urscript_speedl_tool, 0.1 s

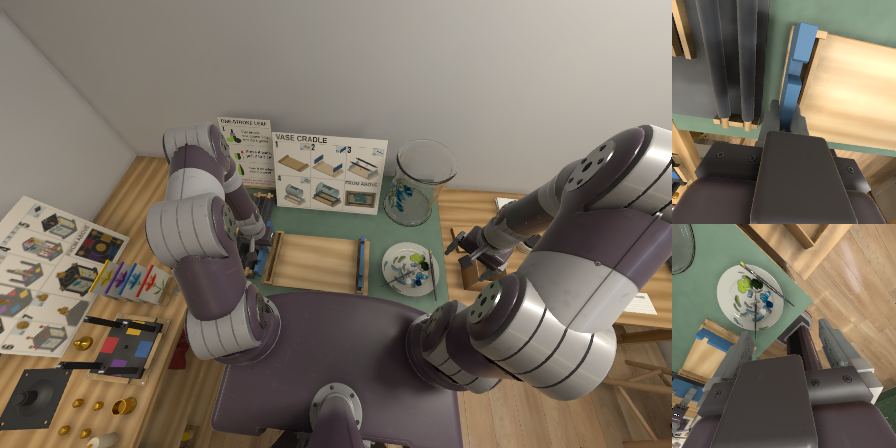R 352 643 248, 0 100 0, 70 0 -71, 94. L -250 814 368, 0 100 0, 99 0 -11, 16. Base. Head 6 60. Camera 895, 0 87 50, 100 0 0

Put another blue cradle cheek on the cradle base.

speedl(in_tool([0.000, 0.000, 0.000, 0.00, 0.00, 0.00]), a=5) # right
rq_move(0) # right
speedl(in_tool([0.000, 0.001, 0.003, 0.00, 0.00, 0.00]), a=5) # left
rq_move(255) # left
set_base([0.000, 0.000, 0.00])
set_head([0.00, 0.00])
